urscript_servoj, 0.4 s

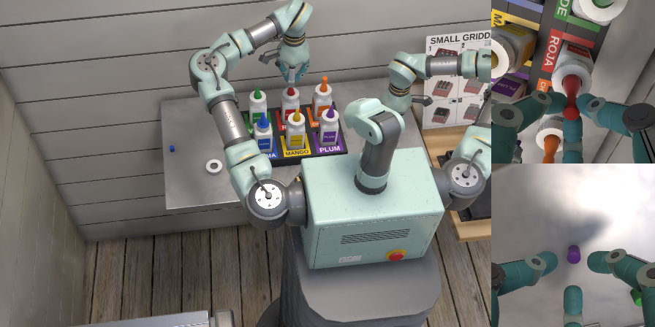R joints 101 42 -116 110 -112 83 90, 466 -217 49, 0 0 -100, -67 74 0, 30, tips 0 -24 146, 20 11 146, -20 11 146. L joints 103 21 -91 84 -116 117 73, 535 81 212, -1 0 -100, 66 75 -1, 10, tips 0 12 147, 12 -8 147, -10 -6 146. Torso joints 395. Base. Camera -661 318 1497, 58 -5 -81, -11 -99 -2
servoj([1.7673, 0.7372, -2.0260, 1.9210, -1.9556, 1.4420, 1.5623]) # right
rq_move(200) # right
set_thumb([0.000, -0.024, 0.146]) # right
set_index([0.020, 0.011, 0.146]) # right
set_middle([-0.020, 0.011, 0.146]) # right
servoj([1.8053, 0.3618, -1.5892, 1.4711, -2.0329, 2.0337, 1.2813]) # left
rq_move(238) # left
set_thumb([0.000, 0.012, 0.147]) # left
set_index([0.012, -0.008, 0.147]) # left
set_middle([-0.010, -0.006, 0.146]) # left
set_torso([0.395])
set_base([0.000, 0.000, 0.0000])

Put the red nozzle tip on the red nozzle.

servoj([1.7037, 0.7281, -2.0344, 1.9027, -1.9968, 1.3984, 1.5900]) # right
rq_move(209) # right
set_thumb([0.000, -0.024, 0.147]) # right
set_index([0.021, 0.012, 0.146]) # right
set_middle([-0.019, 0.011, 0.147]) # right
servoj([1.8009, 0.3619, -1.5894, 1.4705, -2.0349, 2.0296, 1.2829]) # left
rq_move(255) # left
set_thumb([0.001, 0.002, 0.142]) # left
set_index([-0.002, 0.002, 0.138]) # left
set_middle([0.001, -0.001, 0.139]) # left
set_base([0.000, 0.000, 0.0002])
